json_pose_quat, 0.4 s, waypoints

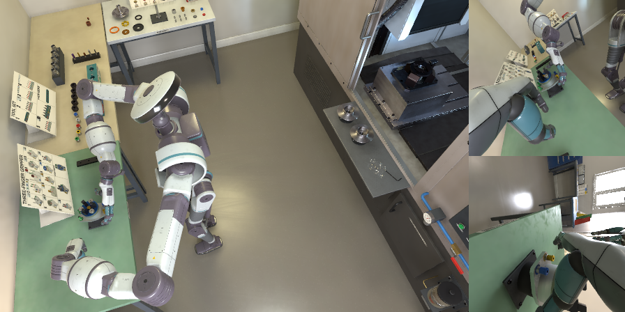R 507 22 88, 73 3 -68, -14 98 -11, 119, tips 21 -44 130, 30 160 131, 6 160 132. L 547 327 225, 5 0 -100, -6 100 0, 19, tips 22 -31 153, 23 -85 155, 9 -55 93. Base. Camera -76 993 1805, -11 -52 -84, -96 28 -5
{"right": {"position": [0.507, 0.022, 0.088], "rotation": [0.397, -0.088, 0.913, -0.020], "gripper": 0.119, "thumb": [0.021, -0.044, 0.130], "index": [0.030, 0.160, 0.131], "middle": [0.006, 0.160, 0.132]}, "left": {"position": [0.547, 0.327, 0.225], "rotation": [0.025, -0.031, 0.999, 0.001], "gripper": 0.019, "thumb": [0.022, -0.031, 0.153], "index": [0.023, -0.085, 0.155], "middle": [0.009, -0.055, 0.093]}, "base": [0.000, 0.000, 0.000]}

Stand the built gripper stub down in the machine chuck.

{"right": {"position": [0.549, 0.027, 0.052], "rotation": [0.397, -0.092, 0.913, -0.018], "thumb": [0.022, -0.045, 0.130], "index": [0.030, 0.160, 0.130], "middle": [0.006, 0.161, 0.132]}, "left": {"index": [0.022, -0.085, 0.154]}}
